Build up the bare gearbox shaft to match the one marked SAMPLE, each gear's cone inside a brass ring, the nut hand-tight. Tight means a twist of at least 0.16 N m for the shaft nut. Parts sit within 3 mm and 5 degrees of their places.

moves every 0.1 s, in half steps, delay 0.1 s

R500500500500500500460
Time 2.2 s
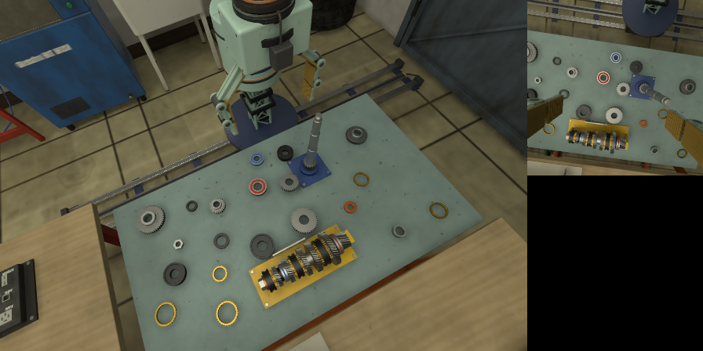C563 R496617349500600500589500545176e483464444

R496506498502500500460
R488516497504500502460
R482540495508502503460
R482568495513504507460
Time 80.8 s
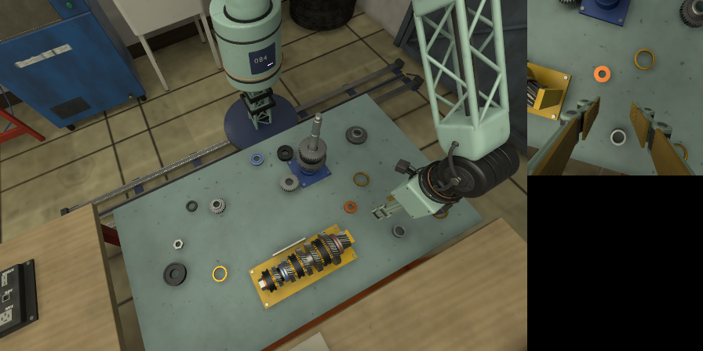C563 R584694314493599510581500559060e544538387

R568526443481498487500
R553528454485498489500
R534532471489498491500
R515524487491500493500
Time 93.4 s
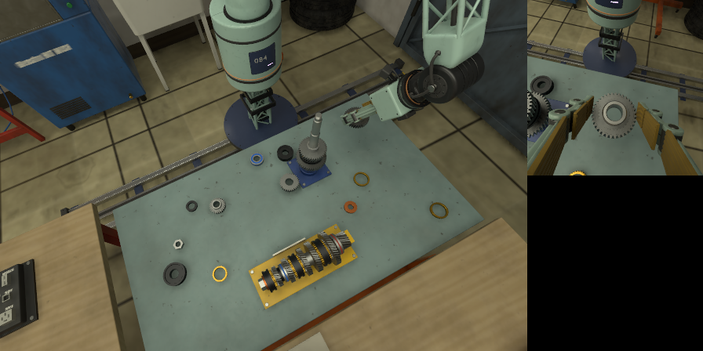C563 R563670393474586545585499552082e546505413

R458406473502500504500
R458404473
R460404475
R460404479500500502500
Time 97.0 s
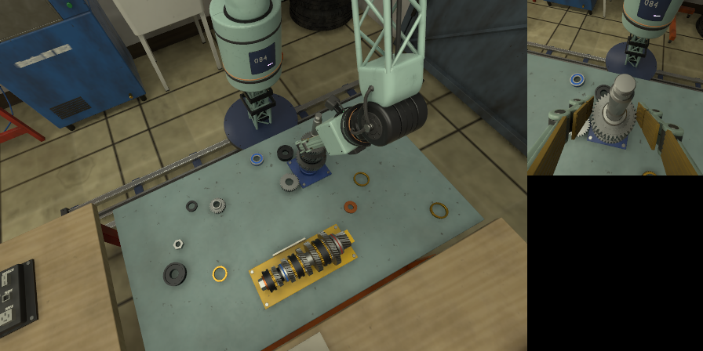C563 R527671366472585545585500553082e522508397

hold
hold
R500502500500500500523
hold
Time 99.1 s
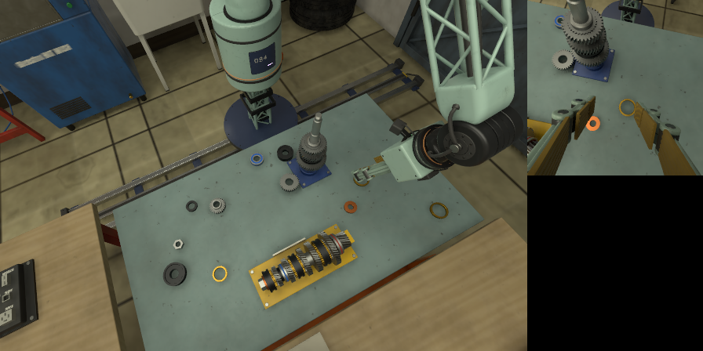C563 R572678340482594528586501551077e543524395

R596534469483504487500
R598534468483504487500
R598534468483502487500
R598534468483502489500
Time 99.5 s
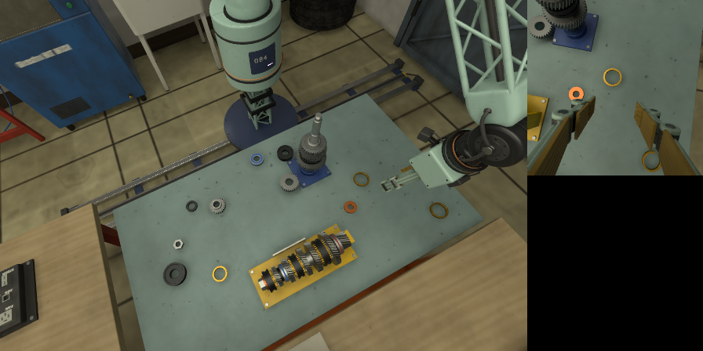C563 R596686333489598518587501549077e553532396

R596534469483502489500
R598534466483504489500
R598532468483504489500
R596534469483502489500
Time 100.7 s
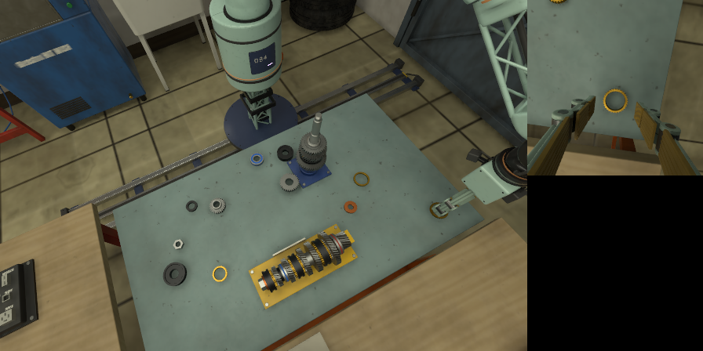C563 R633702321499600500589500546077e570552397

hold
R500520500
R500542502
R502550500
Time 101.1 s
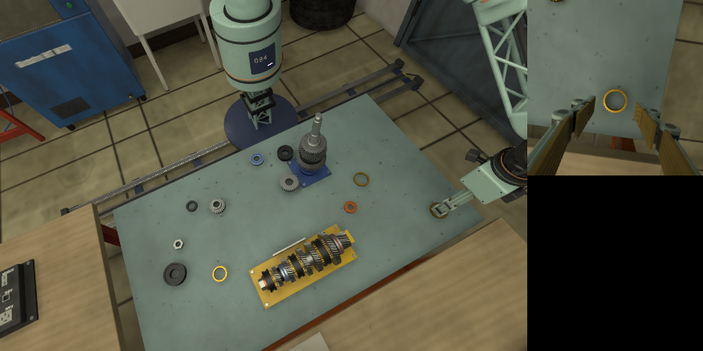C563 R633707321500600500589500546077e571555396

R500542500
R500532500
R500524502
R500512502
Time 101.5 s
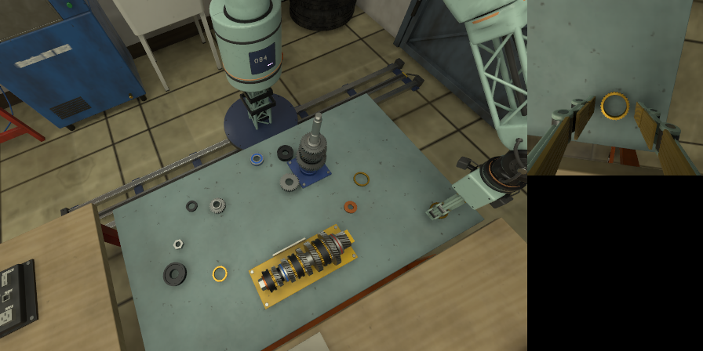C563 R633714322500600500589500546077e572560395

hold
hold
R500500498500500500468
R500500498
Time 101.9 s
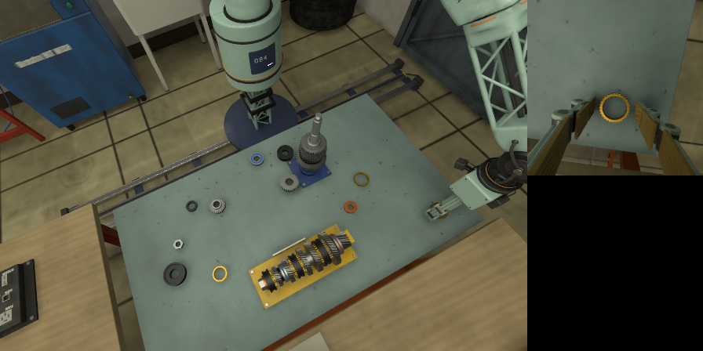C563 R633715322500600500589500546077e572560395

hold
hold
hold
hold
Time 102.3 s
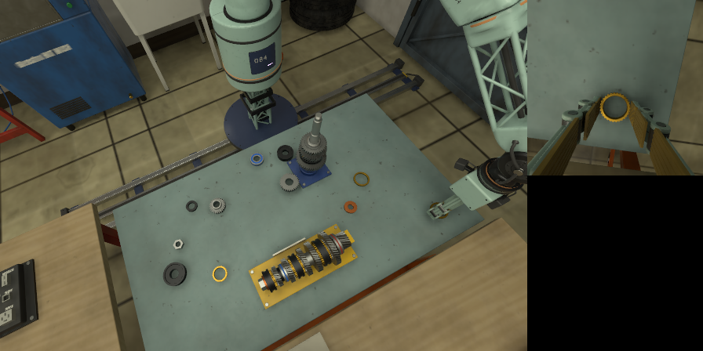C563 R633715321500600500589500546056e572560395

hold
hold
R498478502
R494454502
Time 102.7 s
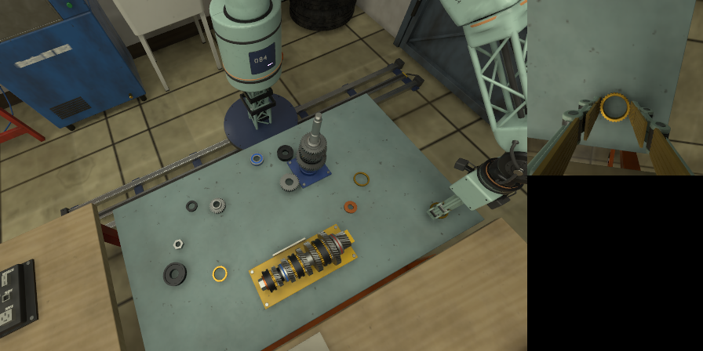C563 R633713322500600500589500546055e572559395

R485426507
R473416512
R453412520
R440418525
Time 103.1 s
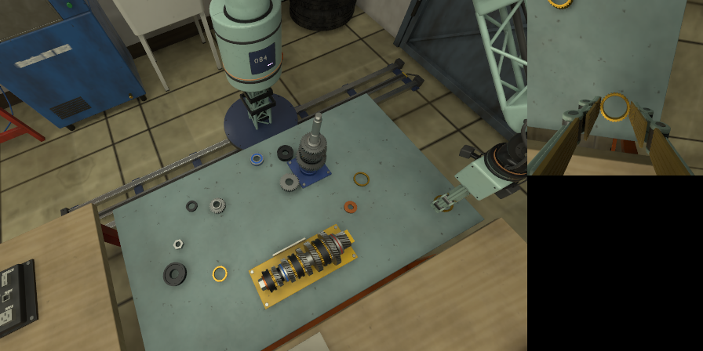C563 R627696324501600499589500546055e566542399

R428430532
R422436534
R420440532
R420440534
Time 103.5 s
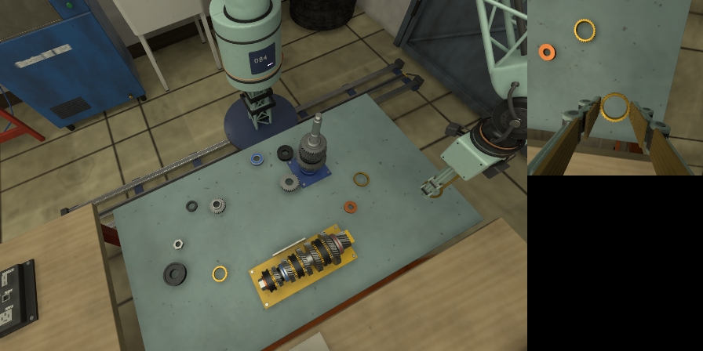C563 R610682331502600498589499546055e555521405

R420440534
R420438534
R422436532
R422434532
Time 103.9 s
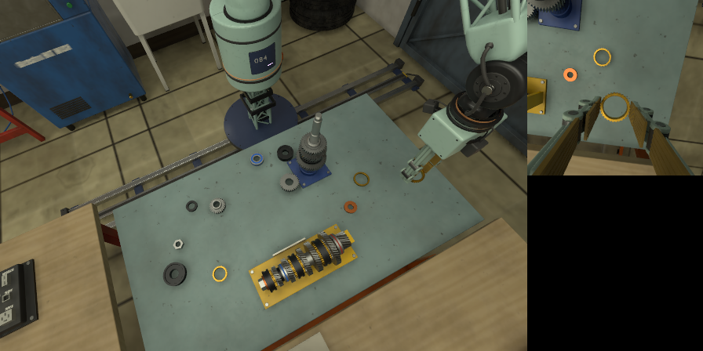C563 R593668338502600498589499546055e542504412

R424436532
R424434532
R424432532
R424432532
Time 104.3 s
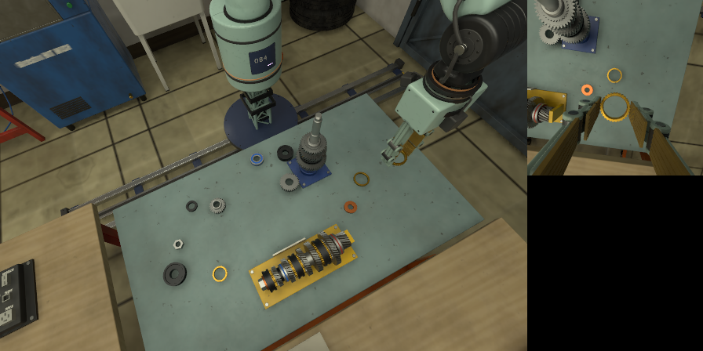C563 R575652346502600499589499546055e530490421

R424436532
R422438532
R420440534
R416444535
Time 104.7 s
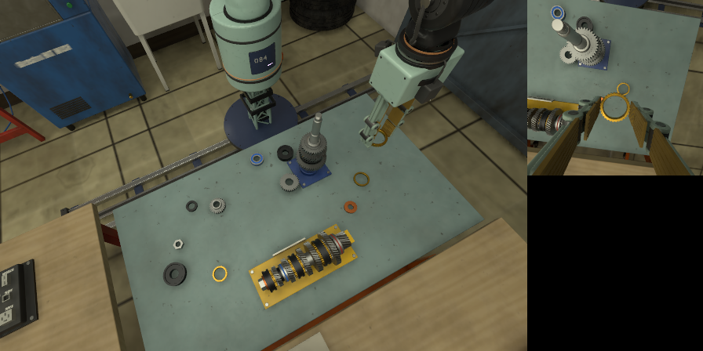C563 R560640352501600499589499546055e517477432

R415454537
R411462537
R409474537
R413484537
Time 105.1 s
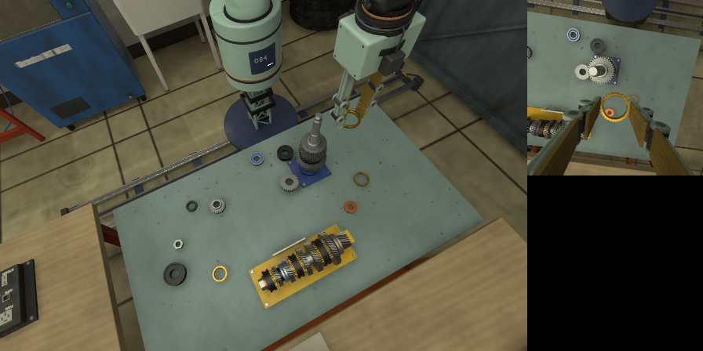C563 R540631360502600499589499546055e504468442

R428496530
R446506522
R467514513502500504500
R482518505
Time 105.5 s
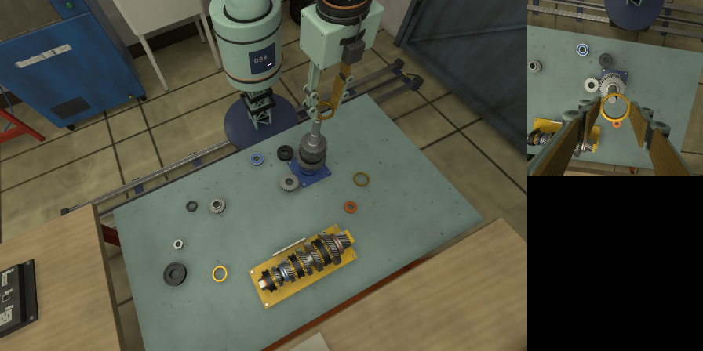C563 R528632365501600500589499546055e498465445

R492512503
hold
hold
R500500500
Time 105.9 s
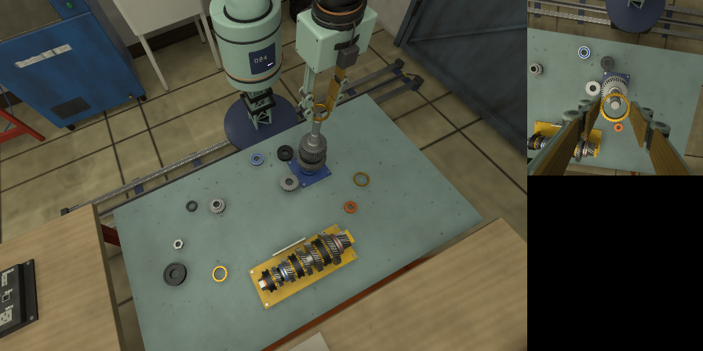C563 R527633366500600500589500546055e498466445

R500504500
R500518500
R500536500
R500554500
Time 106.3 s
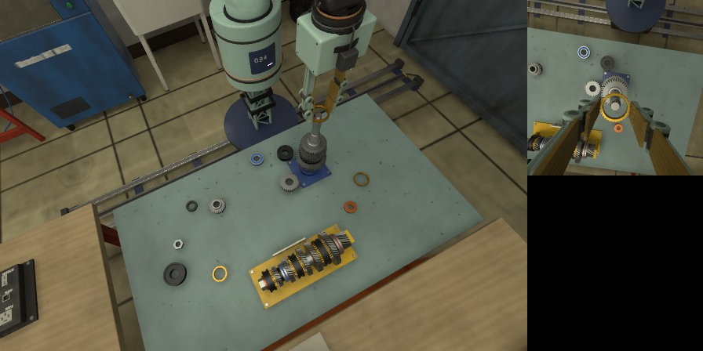C563 R527639366500600500589500546055e499467442

R500564500
R500570498
R500570500
R500570500
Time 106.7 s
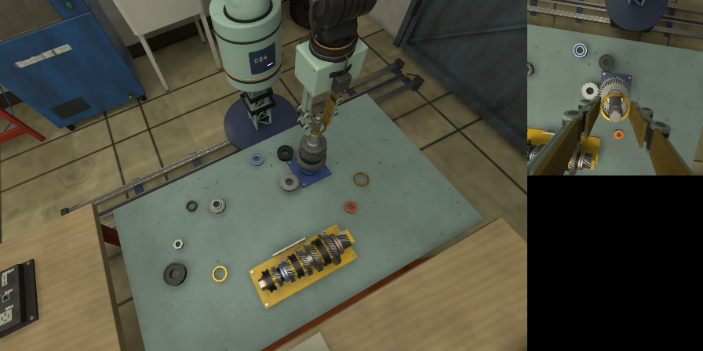C563 R527655366500600501589500546055e503474431

R500566502
R500556502
R500542500
R500530500
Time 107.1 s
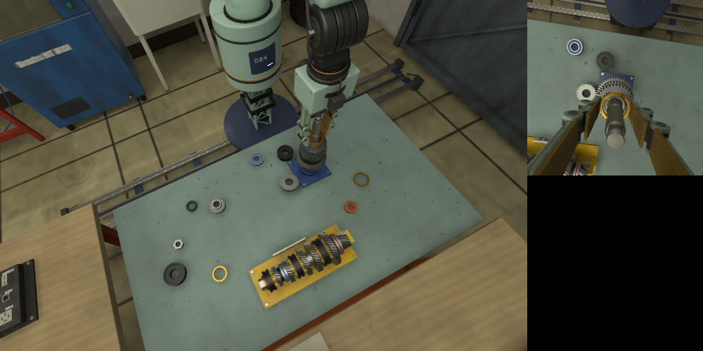C563 R527667366500600500589500546055e506480423

R500520500
hold
R500502500
hold
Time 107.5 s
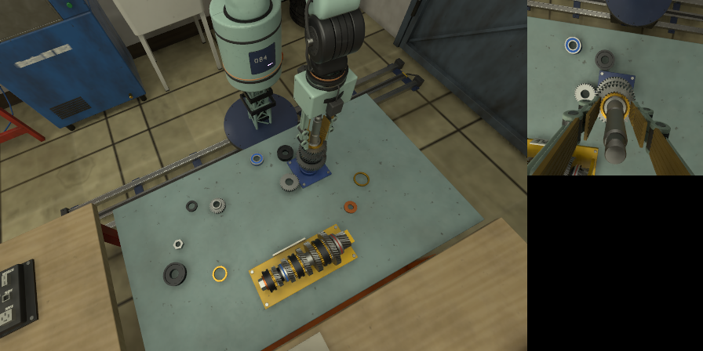C563 R527668366500600500589500546055e507481421

hold
R500502500500500500523
hold
hold
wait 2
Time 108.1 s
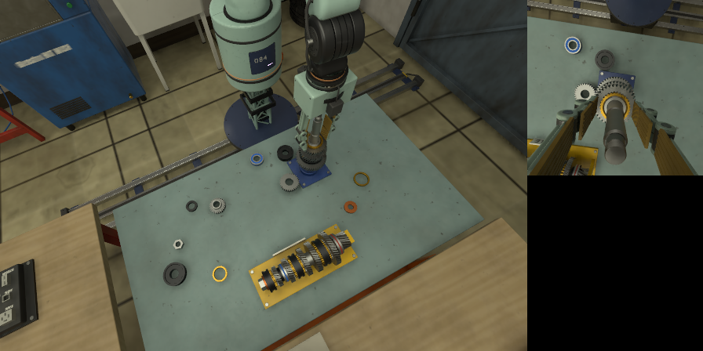C563 R527668366500600500589500546079e507481421

hold
R497496490
R490488473
R478482450500502500500
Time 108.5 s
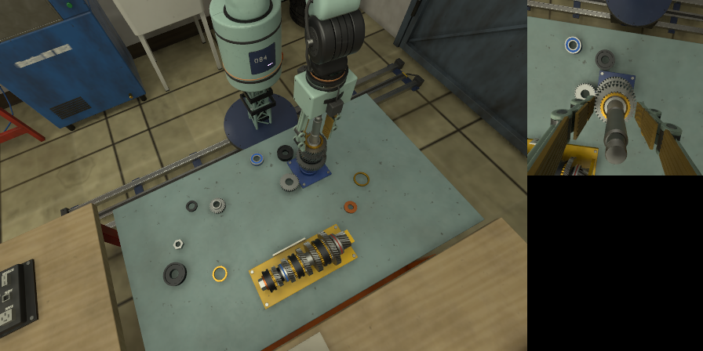C563 R527668364500600500589500546079e506481421

R465480431502504500500
R450488420502504502513
R435498417502504502500
R426508423504504504500
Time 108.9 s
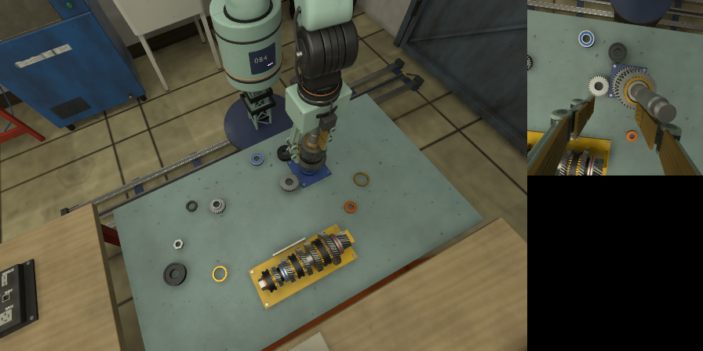C563 R516664347500600503590499543088e499485413

R423518432504504504500
R421524436502504504500
R417524438500504506500
R417526440500504506500
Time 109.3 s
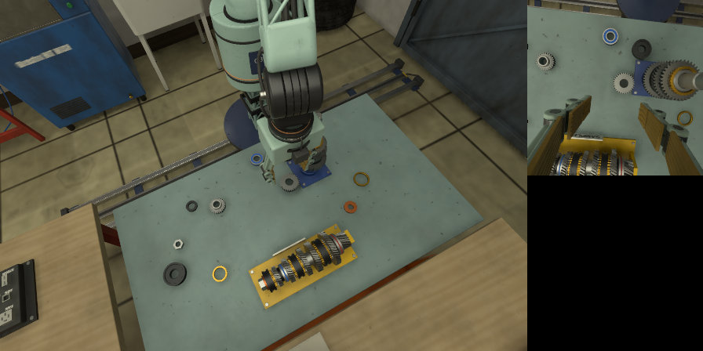C563 R501668334499600507591498540092e489494401

R417526442502504506500
R415528444502504504500
R415528444502502504500
R414528446502502506500
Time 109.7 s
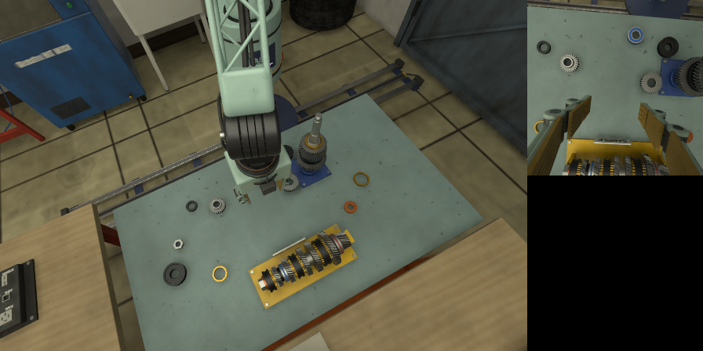C563 R480674319498599512593498538092e479505390

R415530444502502506500
R416530446502502506500
R413530444502504506500
R415530444502504506500
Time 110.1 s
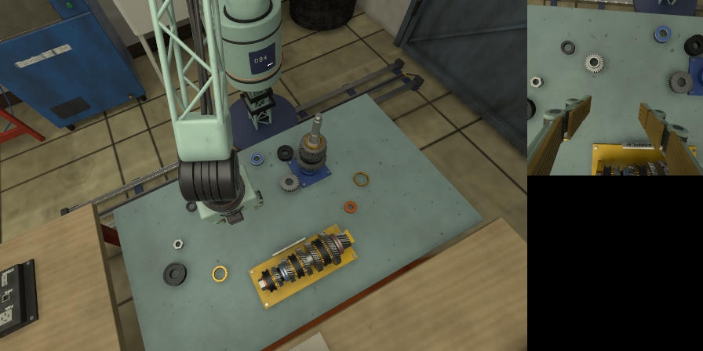C563 R462680307496599516594498535092e469517380

R415530444502502506500
R418530446502502506500
R417532444502502504500
R415532444502502504500
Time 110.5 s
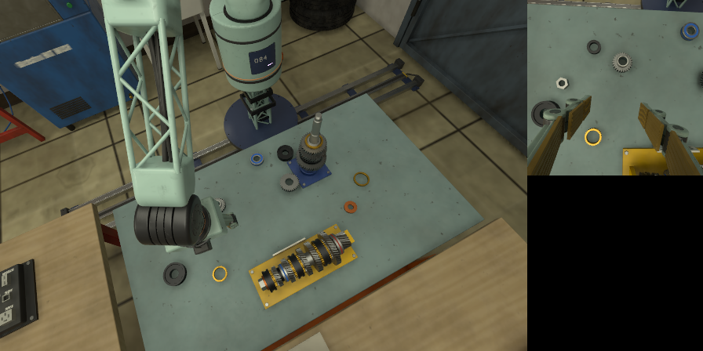C563 R444687295495598521594498533092e458533371

R415530444502504506500
R415528444500504506500
R415530444500502504500
R418532446502502504500
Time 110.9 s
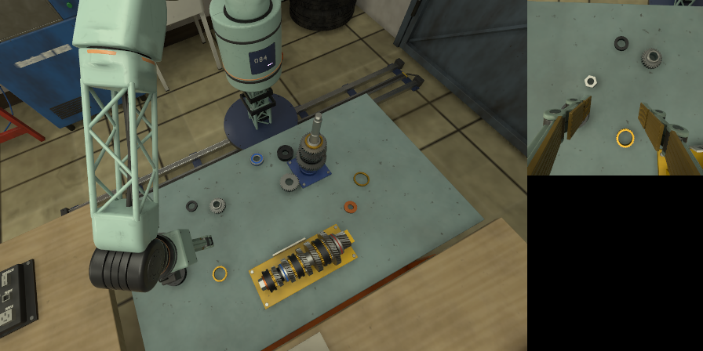C563 R428692284494597524595498531092e448553363

R426538450502502506500
R441538460
R464536475498500504500
R483526487
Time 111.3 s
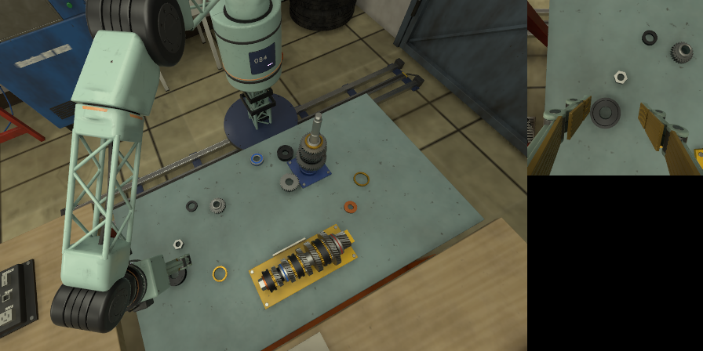C563 R412700274494596528596498529092e440575358

hold
R500500498
hold
hold
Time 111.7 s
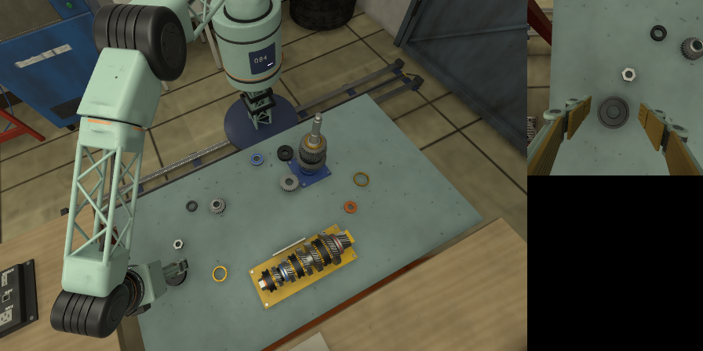C563 R412701273492596527596499529092e441576358

R500520500
R500542498
R500552498
R500542500
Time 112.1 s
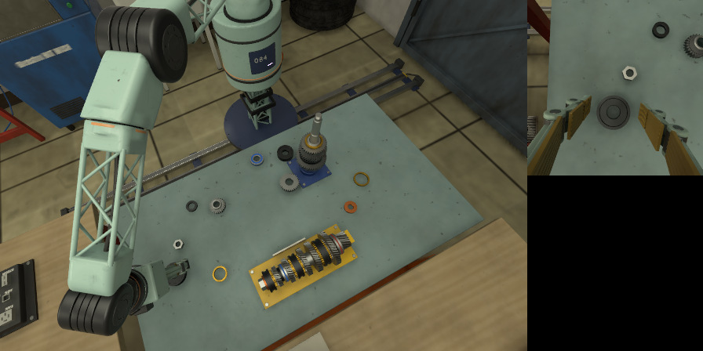C563 R412709273492596527596500529092e440581357

R500532500
R500522500
R500512500
hold
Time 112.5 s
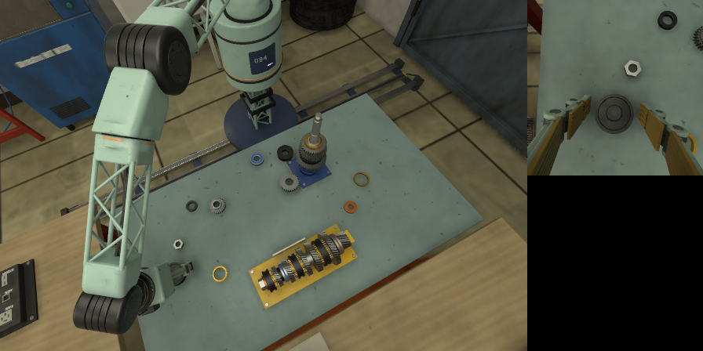C563 R412714273492596527596500529092e440584356

hold
R500500500500500500468
hold
R500500500
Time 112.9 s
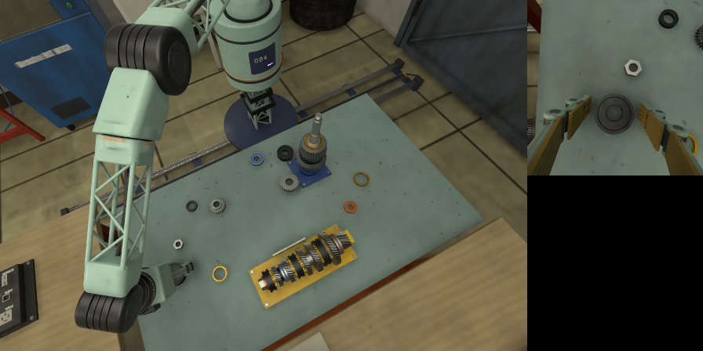C563 R412714273492596527596500529092e440584356

hold
hold
hold
hold
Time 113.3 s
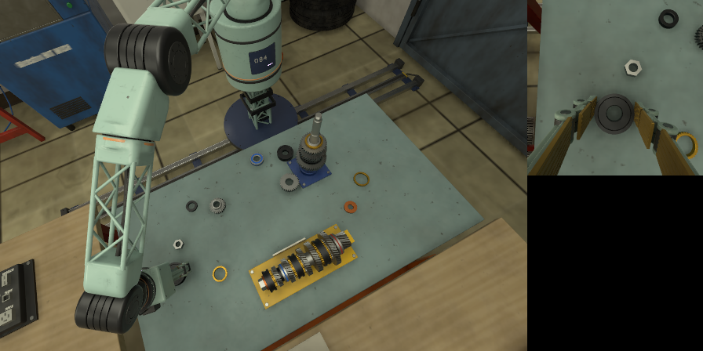C563 R412714273492596527596500529071e440584356

hold
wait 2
R502478502
R504454506
R517422515
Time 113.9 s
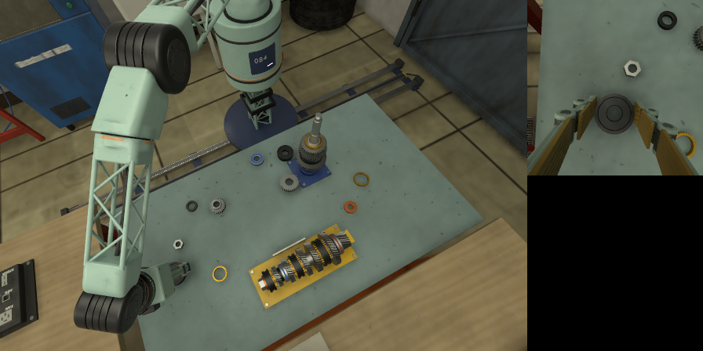C563 R412708274492596526596500529071e441580357

R532408524500502500500
R549408536500504500500
R562420545502504500500
R570432555504504500500
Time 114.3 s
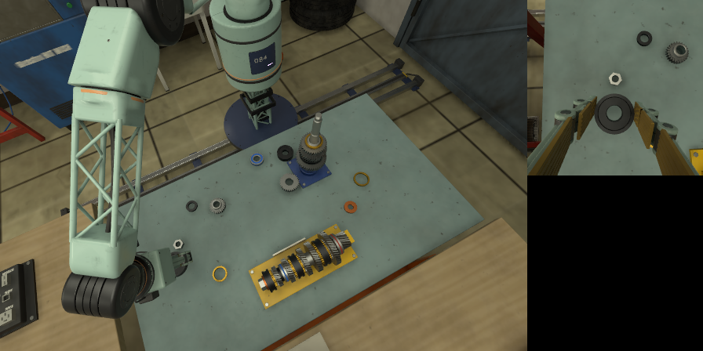C563 R424690283492597525596501527071e447554363

R573440559504506498500
R575446558504506498500
R577446558506506498500
R577446558506506498500
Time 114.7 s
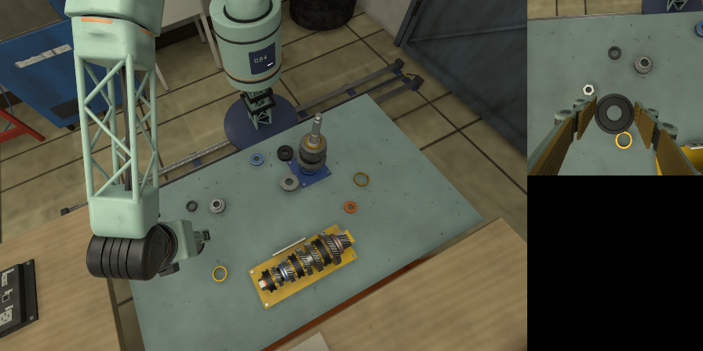C563 R440679296493596525597501523071e456533372

R577446558
R575444558504504498500
R575444558504506498500
R573442559504506498500
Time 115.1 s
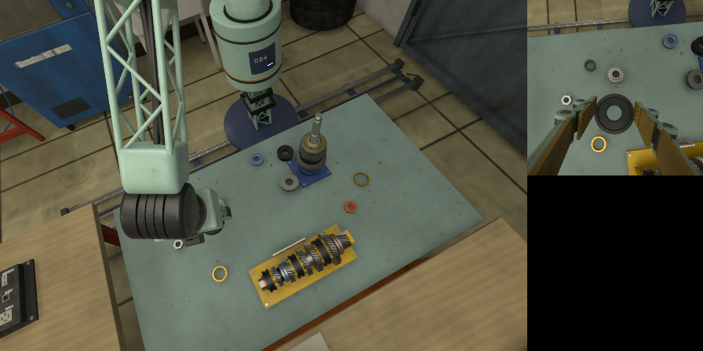C563 R456667309493597525598501520071e465517381

R575442558504506498500
R575440556504506498500
R572440555506506498500
R573440557506506498500
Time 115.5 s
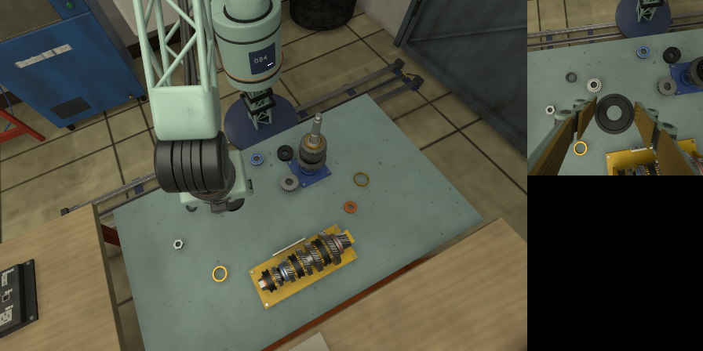C563 R472655322495596526599501516071e474502392

R573440557
R573438557504504498500
R575440556504506498500
R575444556504506498500
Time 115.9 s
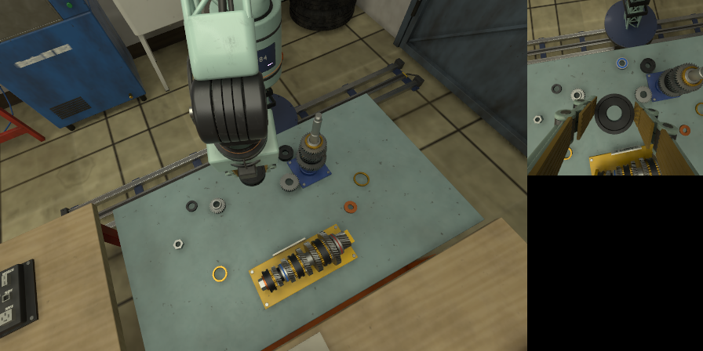C563 R487642335495596526599501513071e482490405

R577448558504506498500
R577452560504506498500
R579456560
R581462562504504498500
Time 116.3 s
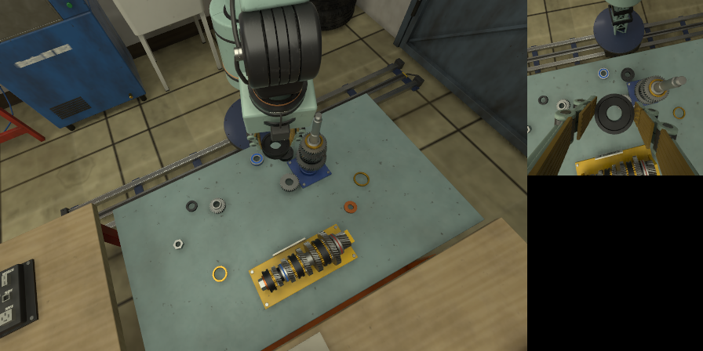C563 R502634347496597526600501510071e489480418

R583470564504506498500
R583478564504506498500
R581488560504506496500
R566498551504506496500
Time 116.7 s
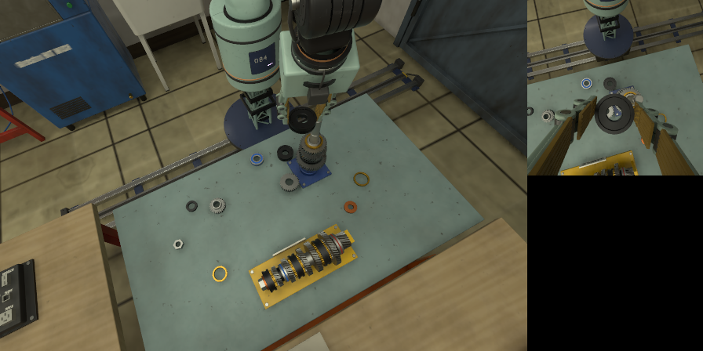C563 R519629361497596526600501506071e497475428

R549508538
R532514522
R517516511502502498500
R506510504
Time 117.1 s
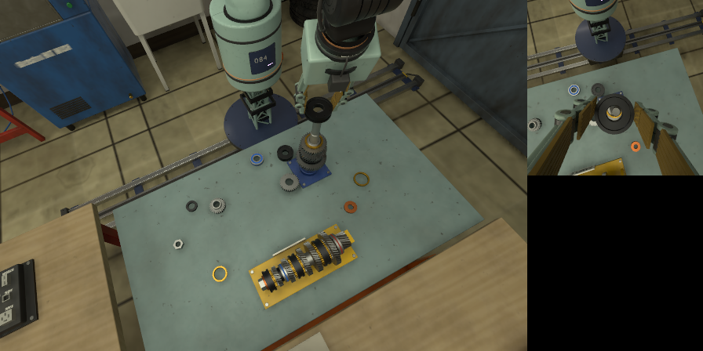C563 R527632367498596528600500504071e500474429

hold
hold
R502514498
R502534498
